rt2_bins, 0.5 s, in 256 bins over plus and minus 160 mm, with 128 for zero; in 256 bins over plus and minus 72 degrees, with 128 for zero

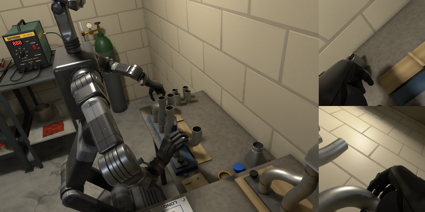R 324 -301 183, 94 27 -19, 15 18 97, 31, tips 16 21 125, 22 67 126, 4 68 125, -13 68 121, -27 65 109. L 361 182 126, 1 1 -100, -100 7 0, 26, tips 15 -18 124, 15 -75 125, 6 -43 75, -10 -40 66, -21 -39 60. Base. Camera 69 -1062 876, 19 82 -53, 94 -31 -13

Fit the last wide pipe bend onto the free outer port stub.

0 128 129 119 128 128 128 212 128 128 128 128 128 128 128 128 128 129 129 128 128 126 128 128 128 128 128 128 128 186 128 128 128 128 128 128 128 128 128 128 128 128 128 128 128 128 128 128
